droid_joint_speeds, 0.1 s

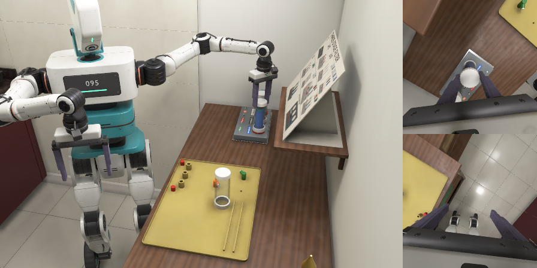R joints 95 7 -75 69 -90 106 -117, 508 -15 252, 0 0 -100, 0 -100 0, 128. L joints 80 134 -81 83 96 -94 -30, 21 720 187, -2 0 -100, 36 -93 0, 57. Torso joints 387. Base. Camera 1506 192 985, -84 14 -53, 17 99 -1

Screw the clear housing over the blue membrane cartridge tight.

[0.00, 0.00, 0.00, -0.01, 0.00, 0.00, 0.00, 0.00, 0.04, 0.00, 0.00, 0.04, -0.06, -0.01, -1.96, 0.60, 0.000, 0.000, 0.000, 0.00]
